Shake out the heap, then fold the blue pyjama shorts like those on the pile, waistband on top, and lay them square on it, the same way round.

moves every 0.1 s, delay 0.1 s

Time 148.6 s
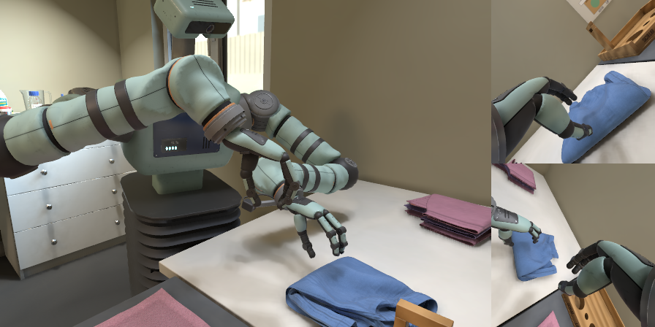C513 R506539362509600498597491477024t513521604i518558605m503558605e409520368 L534574386531587462445549567050t513492605i518430606m504429605e565556465

L498510502
L499502501500500500500
hold
hold
L500503500
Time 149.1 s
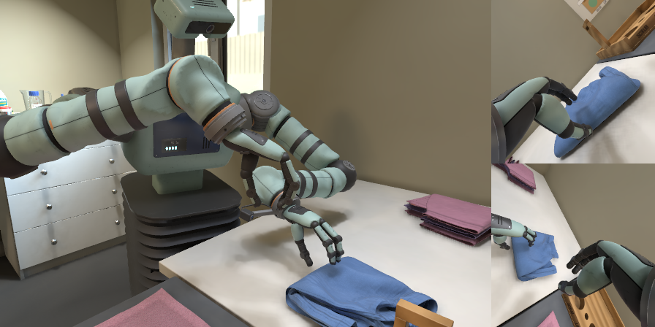C513 R506539362509600498597491477024t513521604i518558605m503558605e409520368 L533578386532587461445550567050t513492605i518430606m504429605e564558466

L500509500
L501510500e501498499
L501509500e502497499
L500505500
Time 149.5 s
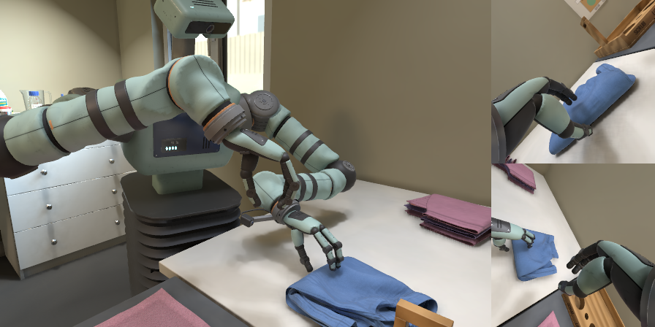C513 R506539362509600498597491477024t513521604i518558605m503558605e409520368 L534581386532587461445550567050t513492605i518430606m504429605e564558467

hold
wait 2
Lt500501500
Lt500494500i500504500m500505500
L501500500
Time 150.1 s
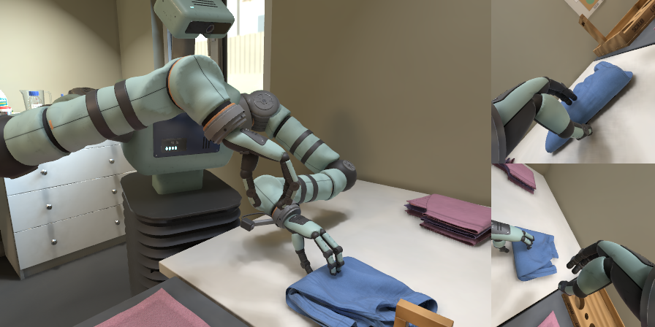C513 R506539362509600498597491477024t513521604i518558605m503558605e409520368 L534583386532587461445550567049t513491604i518430606m504429605e564558467

L501501499i500504500m500505500
L501500498t500496500i500505500m500505500
L501500499t500496500i500505500m500505500
L501500499i500506500m500505500
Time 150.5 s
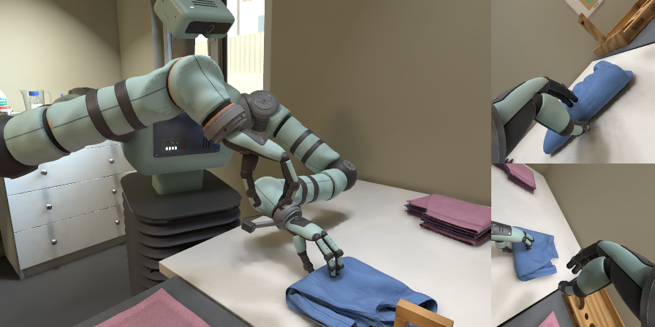C513 R506539363509600498597491477024t513521604i518558605m503558605e409520368 L534584385532587461445550567037t513485604i518435606m504436605e565558467

L501500499t500496500i500507500m500505500
L501500499t500496500i500507500m500505500
L501500499t500496500i500507500m500505500
L501500499t500496500i500507500m500505500
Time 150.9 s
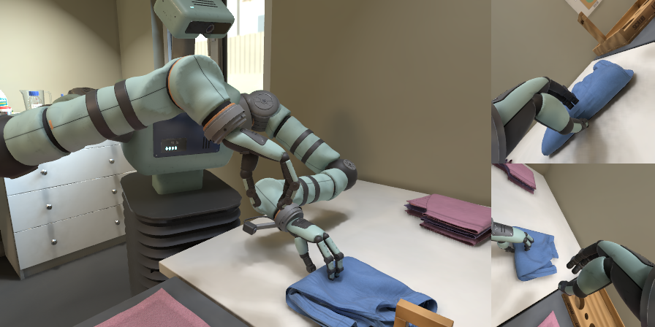C513 R506539362509600498597491477024t513521604i518558605m503558605e409520368 L535584384532587461445550567025t513480604i518443606m504442605e565558466

Lt500496500i500507499m500505500
L501500500t500496500i500507499m500505500
L501500499t500496500i500507500m500505500
Lt500496500m500505500
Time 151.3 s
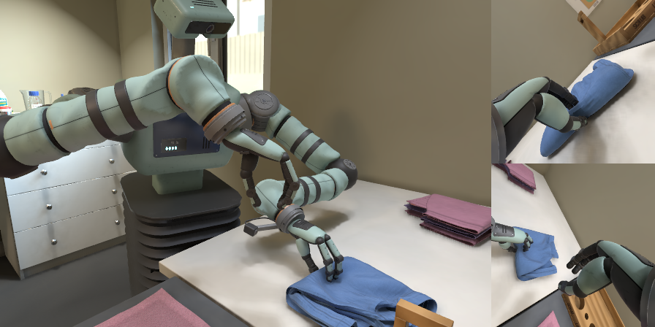C513 R506539363509600498597491477024t513521604i518558605m503558605e409520368 L536585384532587461445550567015t513476605i518450606m504447606e565557466

L500500500t500495500i500507500m500506500
L500500500t500494500i500509499m500506500
L501500499t500494500i500509498m500506500
Lt500498499i500505498m500507499
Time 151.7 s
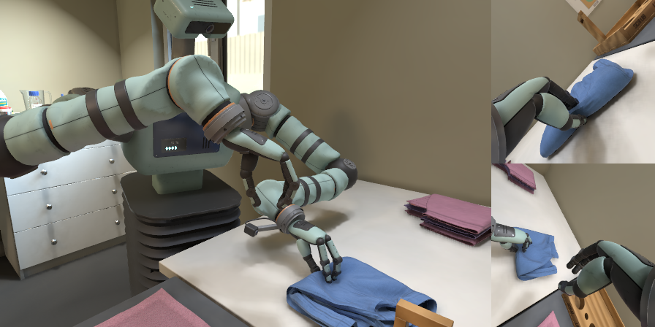C513 R506539363509600498597491477024t513521604i518558605m503558605e409520368 L536585383532587461445550567009t513475605i518454607m504452606e565557466

Lm500507499
L500501500m500508499
Lt501490498i499507498m500504498
Lt502478494i498514495m500507495
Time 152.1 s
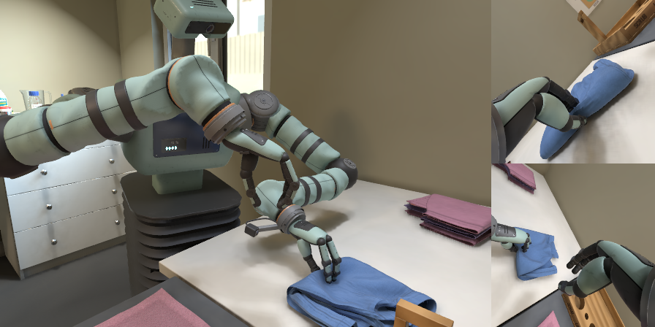C513 R506539363509600498597491477024t513521604i518558605m503558605e409520368 L536585383532587461445550567008t513476605i518455606m503456608e565557466

Lt503468487i497520490m501510492
Lt504467485i497522489m501512493
Lt503467485i497522489
hold
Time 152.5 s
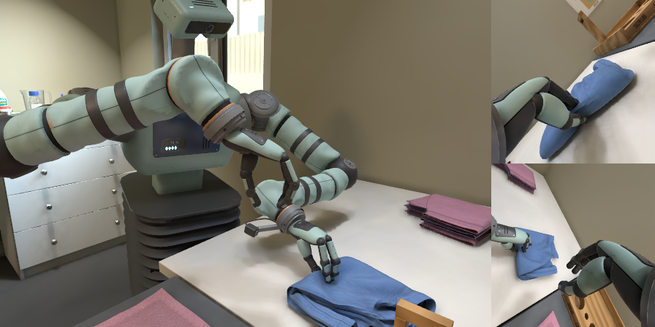C513 R506539363509600498597491477024t513521604i518558605m503558605e409520368 L536585383532586461445550567004t514473605i518456606m507456606e565557466

Lt503468485
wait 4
L501496500501500501500
L502491499
L502486498502500502500e503492495
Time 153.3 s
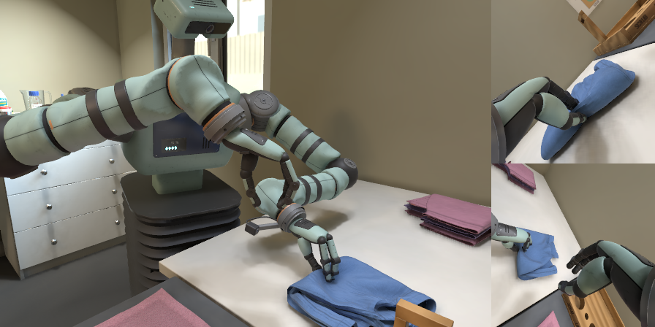C513 R506539363509600498597491477024t513521604i518558605m503558605e409520368 L536583383531587462445549567004t514473605i519456606m507456606e565557466

L503482498503500502500t503468485e504490494
L503481498503500502500e503490495
L504480497504500503500e503489495
L504478496505501504500e504487494
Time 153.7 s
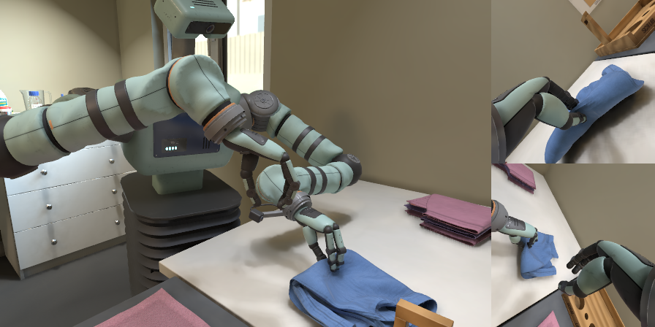C513 R506539362509600498597491477024t513521604i518558605m503558605e409520368 L538577381528590466443544569004t514473605i519456606m507457606e567553464

L505479495505501504500m497511494e505487493
L506479494505501504500
L506480494505501504500
L506481495505501504500
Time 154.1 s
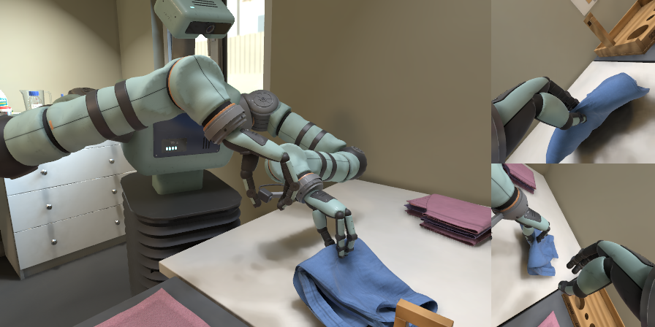C513 R506539362509600498597491477024t513521604i518558605m503558605e409520368 L540568379522594473442535574004t514473605i518456606m506457606e569548462

L506483496504501504500
L505485496503501503500i497522489m499511494
L503488496503501502500
L502492498502500501500m500512494
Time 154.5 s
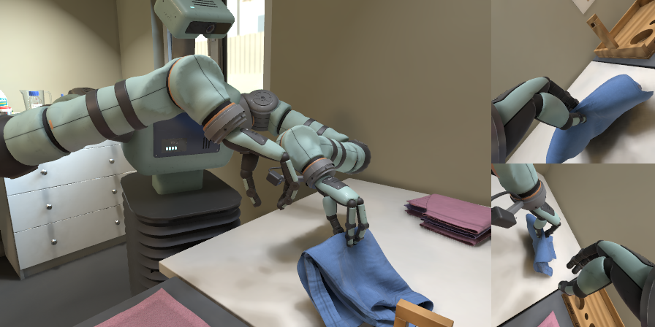C513 R506539363509600498597491477024t513521604i518558605m503558605e409520368 L543562377516596478441527576003t513473605i518456606m503458606e570543460

Lt504467484i497523488
Lt504466484
hold
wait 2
L502488498502501501500
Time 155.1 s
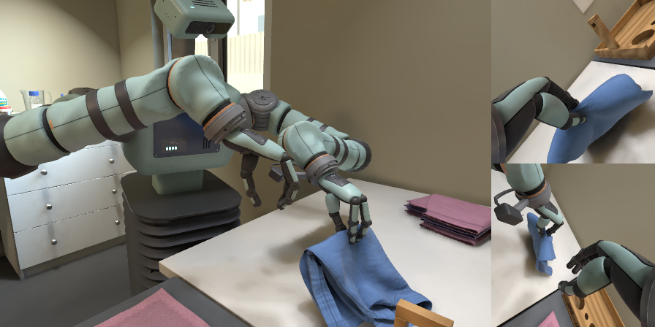C513 R506539363509600498597491477024t513521604i518558605m503558605e409520368 L543561376516597479441526577003t513473605i518457606m503458606e570542459

L506478495503501503500
L508474494504501503500
L507473494504502503500e502480493
L507475496504502503500
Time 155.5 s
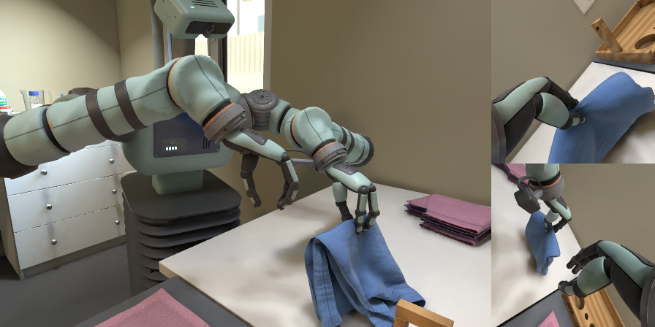C513 R506539362509600498597491477024t513521604i518558605m503558605e409520368 L546554374512598483442521578003t513473605i518457606m503458606e571537457

L506478498504503503500
L504481500503506502500
L503483501502510501500
L503485502502512501500
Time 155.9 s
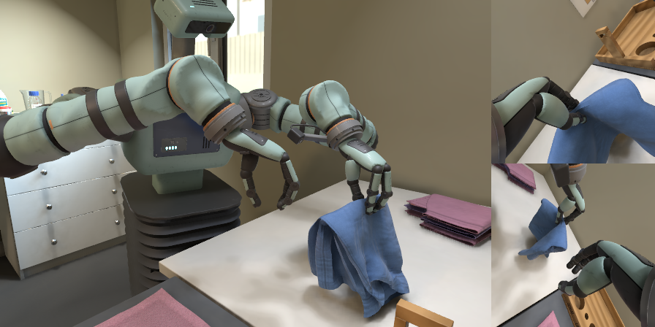C513 R506539362509600498597491477024t513521604i518558605m503558605e409519368 L548545373508599488446514583003t513473605i518457606m503458606e572530456

L503486503501512501500
L503486504501513500500
L503487504502514500500
L504488503502514501500
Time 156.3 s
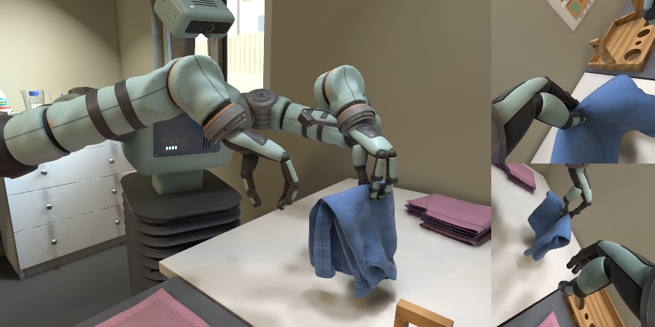C513 R506539363509600498597491477024t513521604i518558605m503558605e409519368 L550539374505599490462511592003t514473605i518457606m503459606e574528459

L504489503501514501500
L503490504501514501500
L503491504502514500500
L504492504502515500500
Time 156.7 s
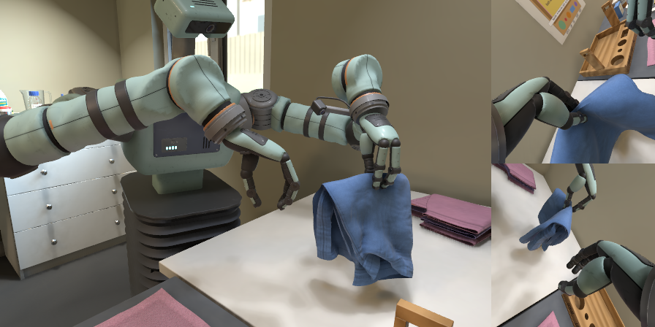C513 R506539362509600498597491477024t513521604i518558605m503558605e409519368 L552535375501600491483509598003t515473605i518457606m503459606e576527462

L503493504501515501500
L503494504500515501500
L503494504500515500500
L503494505500516499500
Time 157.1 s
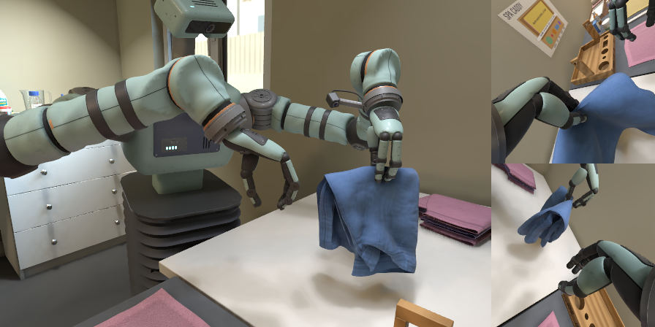C513 R506539362509600498597491477024t513521604i518558605m503558605e409519368 L553533376499600493506507600003t516473605i518457606m503459605e577527463

L503495505500516500500
L503495504500515500500
L503495504500514500500e497503494
L503495505501514500500e497503493
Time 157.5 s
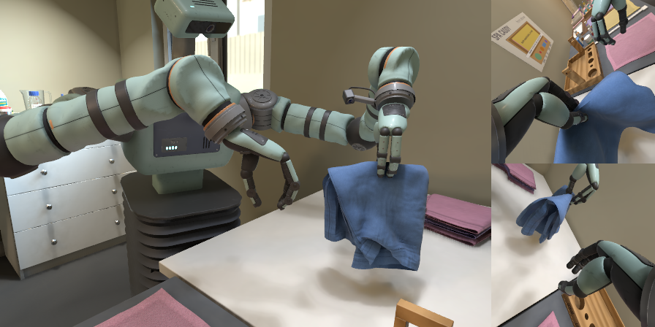C513 R506539363509600498597491477024t513521604i518558605m503558605e409519368 L555531378497600493530508595002t517473605i518457606m503460605e577527464

L503496505501515500500e497500494
L502496504500514499500
L502495504500513499500
L502496505500513500500
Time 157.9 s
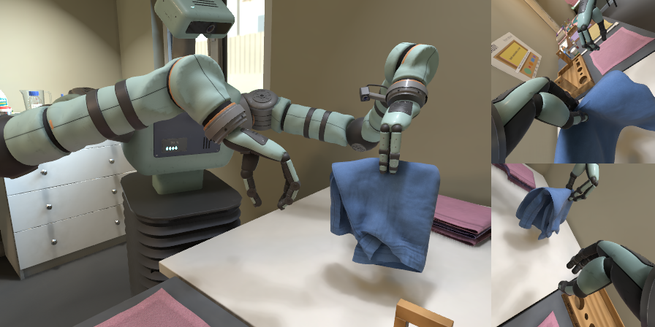C513 R506539362509600498597491477024t513521604i518558605m503558605e409519368 L557530380496600494550507586002t517473605i518457606m503460605e576527462

L502496504500513500500
L502497504500512500500
L502497504500511500500
L502497504500511500500
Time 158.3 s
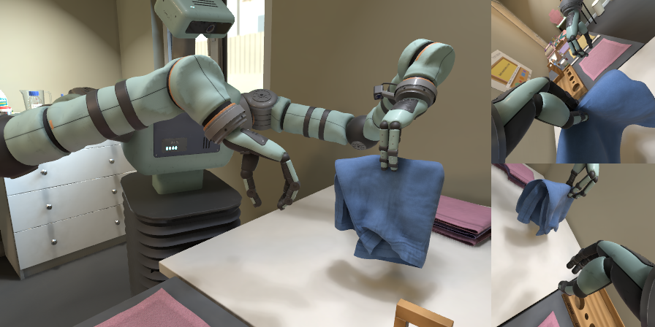C513 R506539362509600498597491477024t513521604i518558605m503558605e409520368 L558530381495600495566507575002t518473605i518457606m503460605e575526460

L502497504500511499500
L501497504500510499500
L501497504500509500500
L501498504500508500500
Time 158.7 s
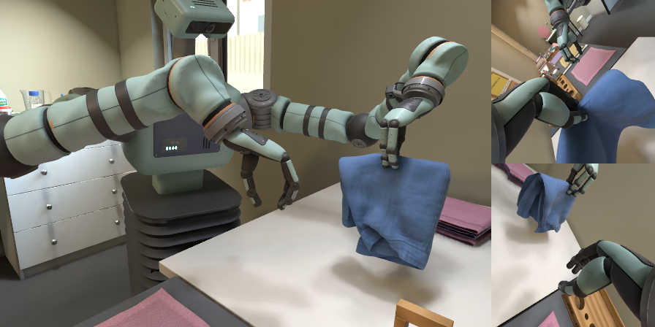C513 R506539363509600498597491477024t513521604i518558605m503558605e409519368 L560529383495600495578507563002t519473605i518457606m503461605e575524459

L501498503500507500500
hold
hold
hold
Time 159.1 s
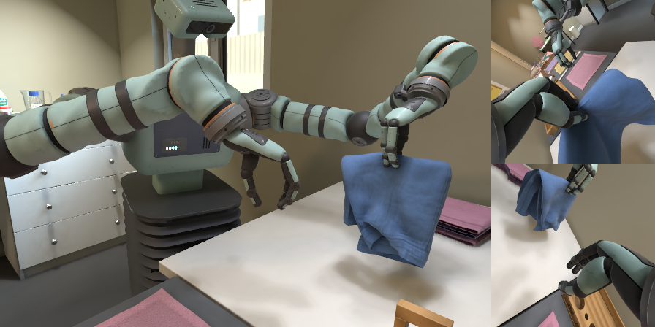C513 R506539363509600498597491477024t513521604i518558605m503558605e409519368 L561529383494600496583508555001t519473605i518457606m503461605e574523458

hold
hold
L498499502
hold
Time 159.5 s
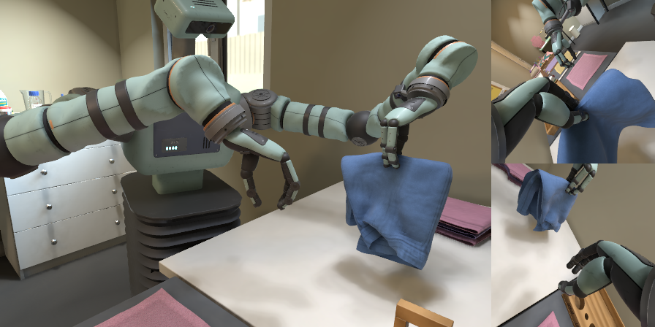C513 R506539363509600498597491477024t513521604i518558605m503558605e409519368 L560529383494600496583507555001t519473605i518457606m503461605e574523458

hold
hold
hold
hold
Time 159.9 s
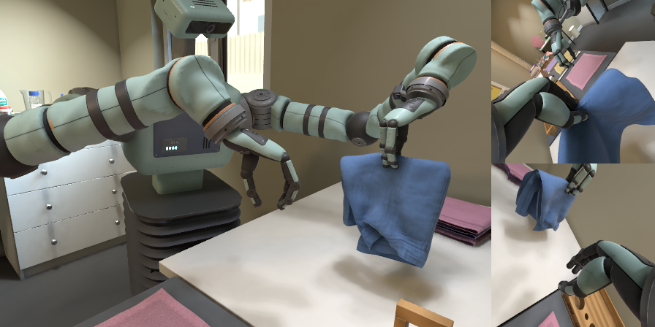C513 R506539363509600498597491477024t513521604i518558605m503558605e409519368 L560529384494600496583507555001t519473605i518457606m503461605e575524458

hold
hold
hold
hold
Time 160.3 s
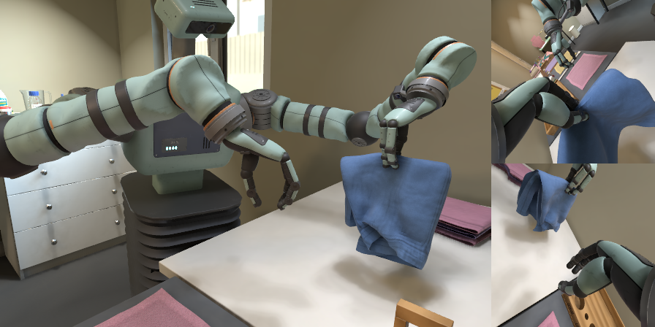C513 R506539363509600498597491477024t513521604i518558605m503558605e409519368 L560529384494600496583507555001t519473605i518457606m503461605e575524458

hold
hold
hold
hold
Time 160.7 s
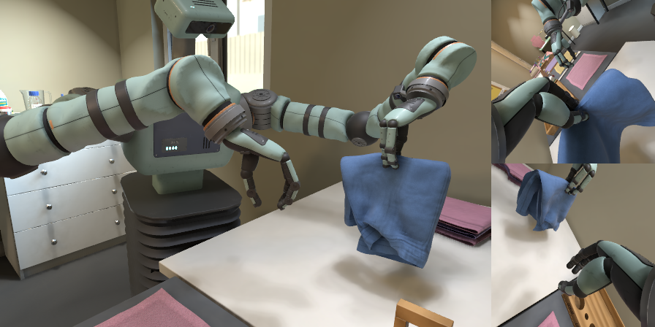C513 R506539363509600498597491477024t513521604i518558605m503558605e409519368 L560529384494600496583507555001t519473605i518457606m503461605e575524458

hold
hold
hold
B499503500
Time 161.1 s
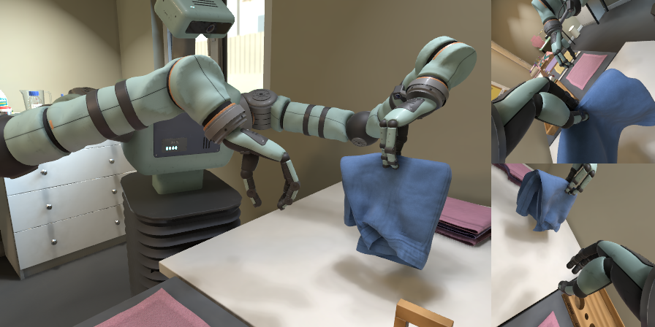C513 R506539363509600498597491477024t513521604i518558605m503558605e409519368 L560529384494600496583507555001t519473605i518457606m503461605e575524458

B496512500
B491523500
B487534500
B484544500
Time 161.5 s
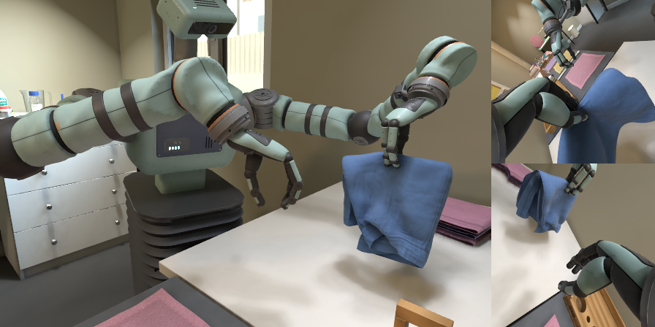C513 R509540365509600499597491477024t513521604i518558605m503558605e413519372 L563529386494600496583507555001t519473605i518457606m503461605e578524462

B482551500
B480555500
B479558500
L498498500 B479559500
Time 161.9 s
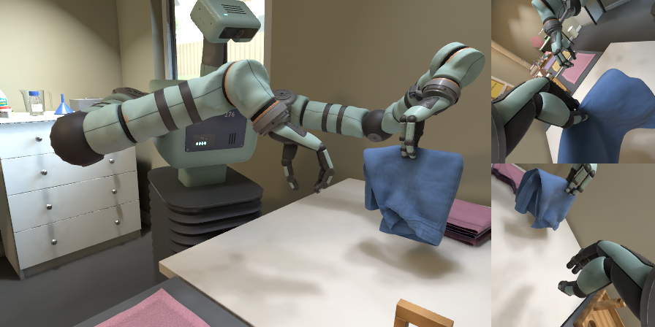C513 R526539383509600498597491477024t513521604i518558605m503558605e429519388 L580529405494600496583507555001t519473605i518457606m503461605e594524479

B480556500
B481552500
B483545500
B487536500
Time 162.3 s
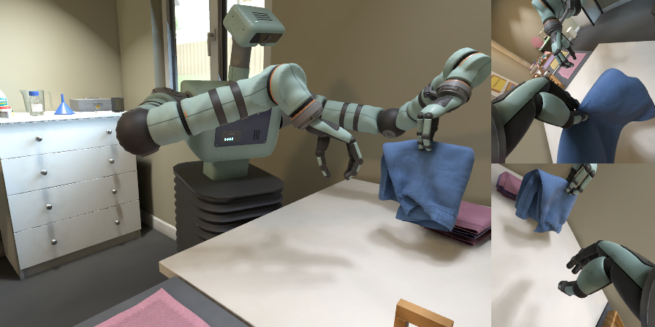C513 R545539403508600498597491477024t513521604i518558605m503558605e447519408 L599529424493600496583508555001t519473605i518457606m503461605e613524498

B491526500
B495515500
hold
hold
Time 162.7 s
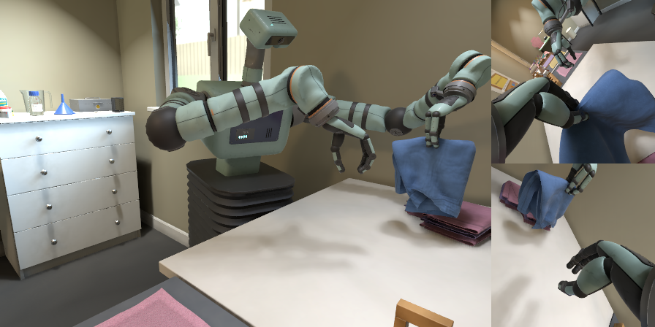C513 R554539412508600498597491477024t513521604i518558605m503558605e456520417 L608529433493600496583508555001t519473605i518457606m503461605e622523507

hold
hold
hold
hold
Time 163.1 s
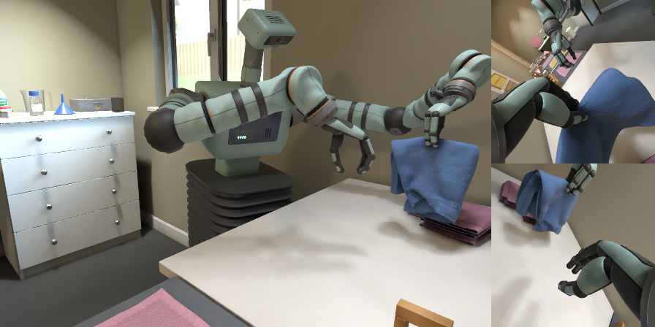C513 R553539412509600498597491477024t513521604i518558605m503558605e456519417 L607529433494600496583507555001t519473605i518457606m503461605e622524507

hold
hold
hold
hold
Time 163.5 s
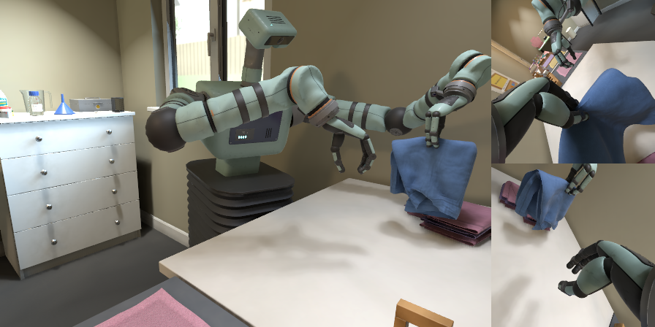C513 R553539412509600498597491477024t513521604i518558605m503558605e456519417 L607529433494600496583507555001t519473605i518457606m503461605e622524507

hold
hold
hold
hold
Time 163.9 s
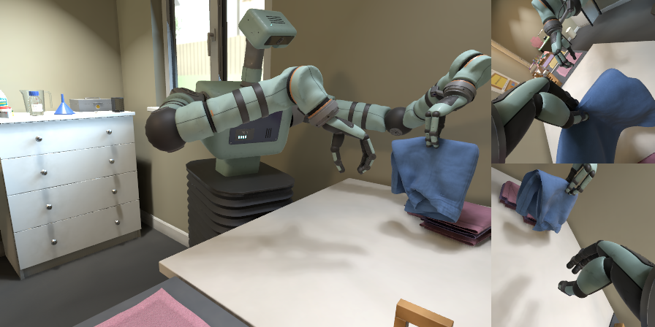C513 R553539412509600498597491477024t513521604i518558605m503558605e456519417 L607529433494600496583507555001t519473605i518457606m503461605e622524507

hold
hold
hold
hold
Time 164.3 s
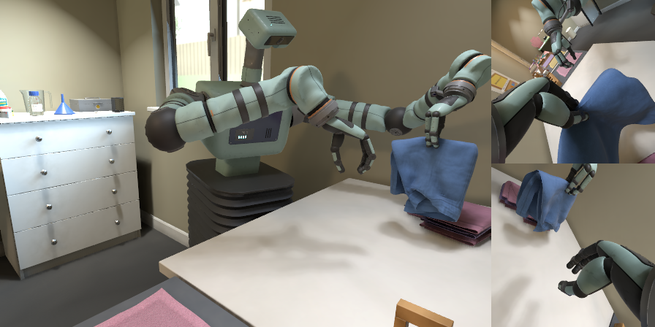C513 R553539412509600498597491477024t513521604i518558605m503558605e456519417 L607529433494600496583507555001t519473605i518457606m503461605e622524507

hold
hold
hold
hold
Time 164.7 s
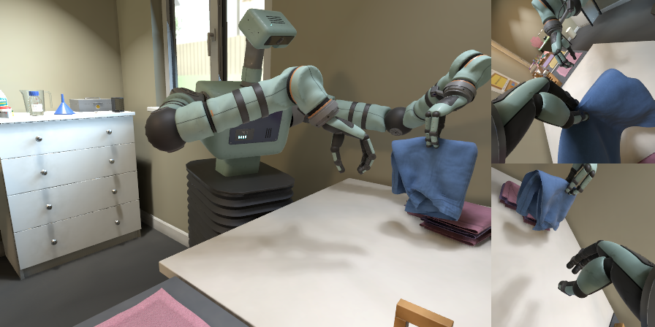C513 R553539412509600498597491477024t513521604i518558605m503558605e456519417 L607529433494600496583507555001t519473605i518457606m503461605e622524507

hold
hold
hold
hold
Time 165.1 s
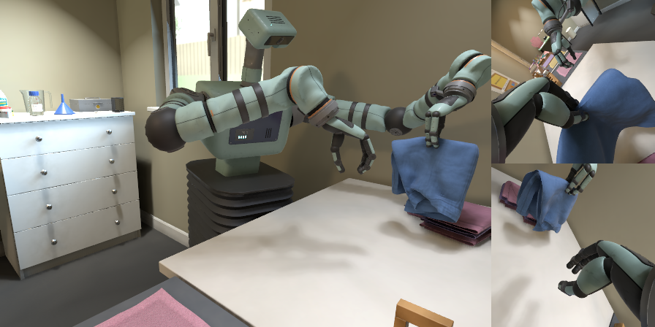C513 R553539412509600498597491477024t513521604i518558605m503558605e456519417 L607529433494600496583507555001t519473605i518457606m503461605e622524507

hold
hold
hold
hold
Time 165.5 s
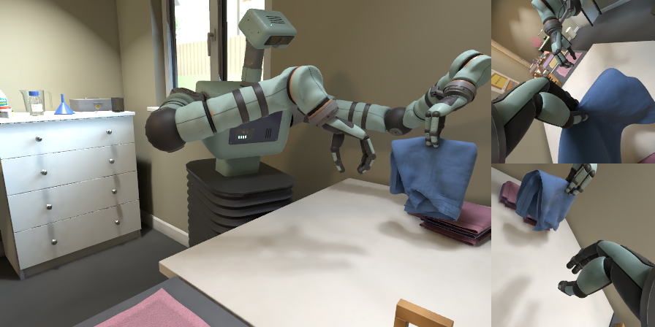C513 R553539412509600498597491477024t513521604i518558605m503558605e456519417 L607529433494600496583507555001t519473605i518457606m503461605e622524507

hold
hold
hold
hold
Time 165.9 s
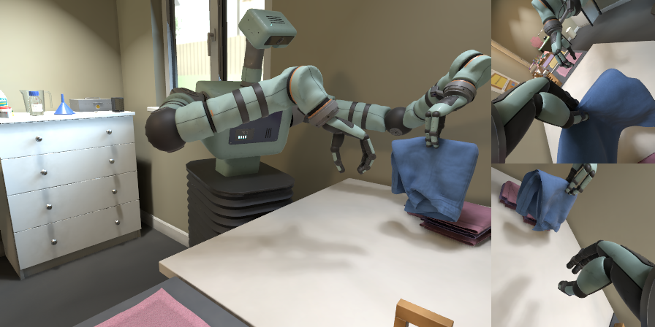C513 R553539412509600498597491477024t513521604i518558605m503558605e456519417 L607529433494600496583507555001t519473605i518457606m503461605e622524507

hold
hold
hold
hold
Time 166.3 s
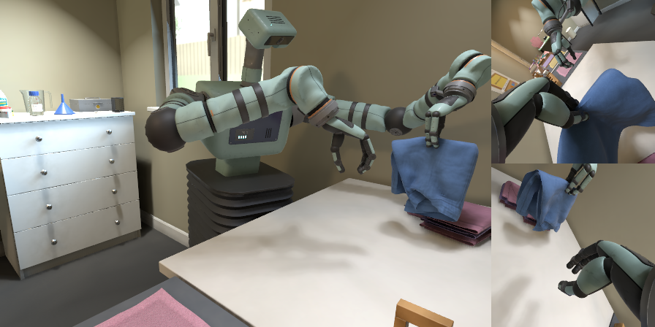C513 R553539412509600498597491477024t513521604i518558605m503558605e456519417 L607529433494600496583507555001t519473605i518457606m503461605e622524507

hold
hold
hold
hold
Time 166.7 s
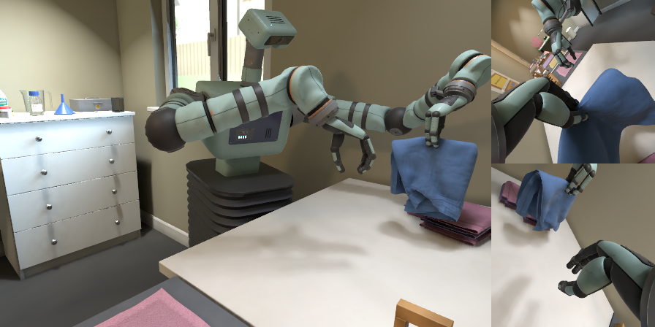C513 R553539412509600498597491477024t513521604i518558605m503558605e456519417 L607529433494600496583507555001t519473605i518457606m503461605e622524507

hold
hold
hold
hold
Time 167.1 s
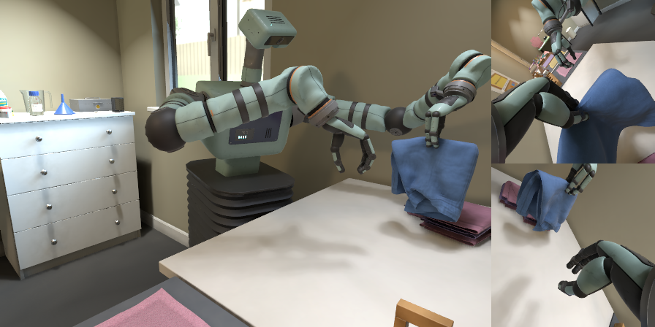C513 R553539412509600498597491477024t513521604i518558605m503558605e456519417 L607529433494600496583507555001t519473605i518457606m503461605e622524507

hold
hold
hold
hold
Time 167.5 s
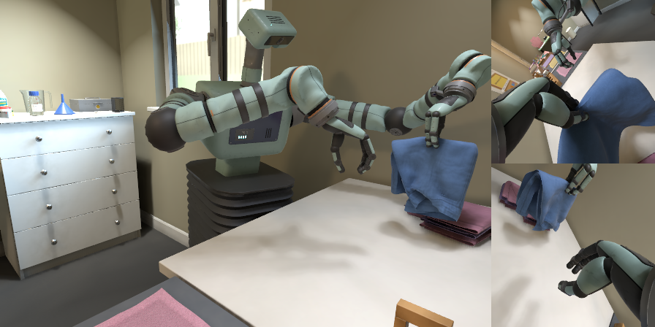C513 R553539412509600498597491477024t513521604i518558605m503558605e456519417 L607529433494600496583507555001t519473605i518457606m503461605e622524507

hold
hold
hold
hold
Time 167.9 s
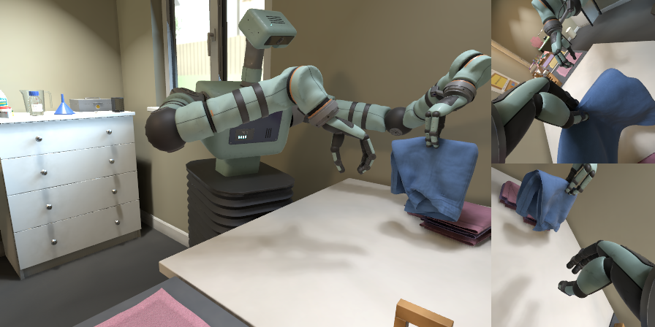C513 R553539412509600498597491477024t513521604i518558605m503558605e456519417 L607529433494600496583507555001t519473605i518457606m503461605e622524507

hold
hold
hold
hold
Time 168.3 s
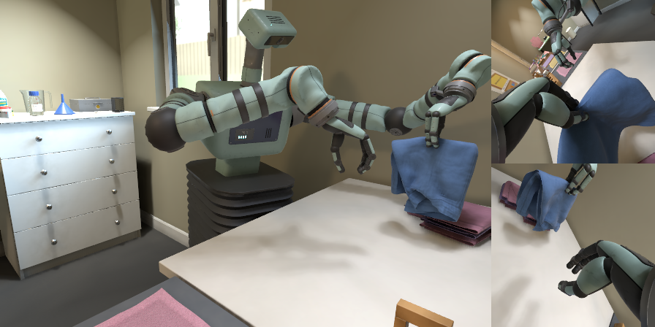C513 R553539412509600498597491477024t513521604i518558605m503558605e456519417 L607529433494600496583507555001t519473605i518457606m503461605e622524507

hold
L500502502499501501500
L502506503498503503500
L504508503498504504500
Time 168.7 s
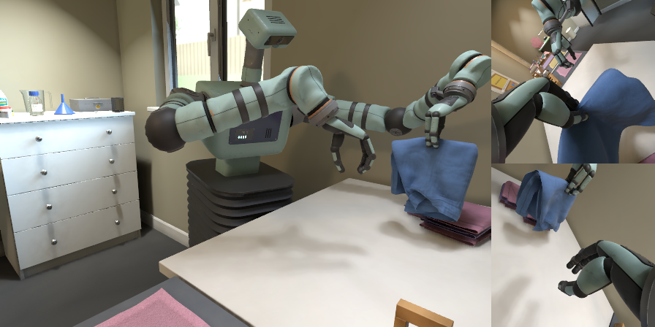C513 R553539412509600498597491477024t513521604i518558605m503558605e456519417 L608530433493600495584508554001t519473605i518457606m503461605e622524508

L505509504498504504500
L506510505498504504500
L507511505497504504500
L508513505497504505500
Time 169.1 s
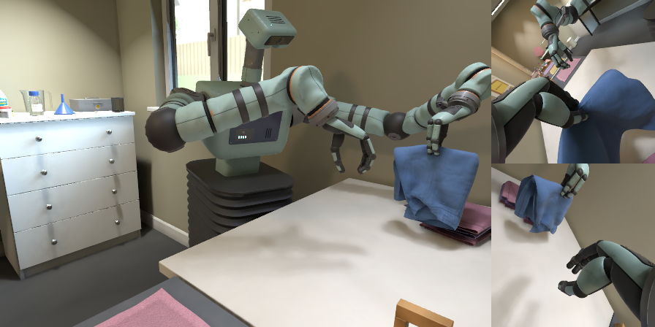C513 R553539412509600498597491477024t513521604i518558605m503558605e456520417 L610535434486599493586516549001t519473605i518457606m503461605e622528509

L509514506497504505500
L511515507497503505500
L513516508497502505500
L514517510497501506500
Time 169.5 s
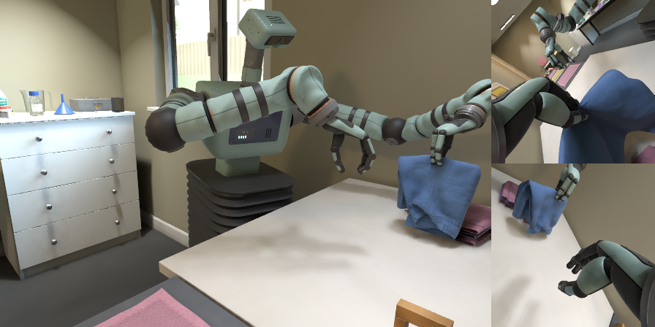C513 R553539412509600498597491477024t513521604i518558605m503558605e456519417 L614542436478597489587525543001t519473605i518457606m503461605e622533511

L515517510498501506500
L515515510498501503500
L515513511499500501500
L514511511500499501500
